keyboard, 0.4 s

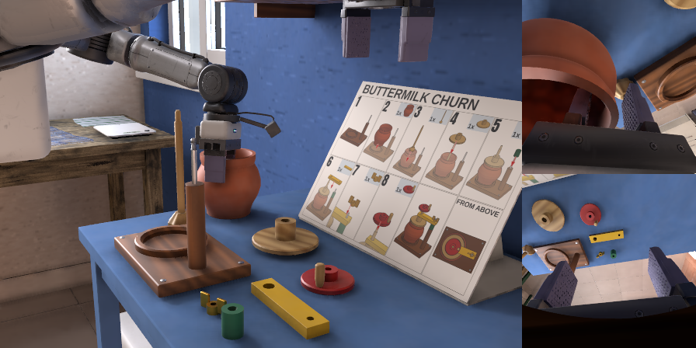R 152 29 721, 0 100 0, 49 0 -87, 94. L -80 280 1057, -5 99 -16, -26 -17 -95, 40. Camera 373, 0 25 97, 100 0 0

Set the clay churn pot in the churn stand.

L> f5 x40
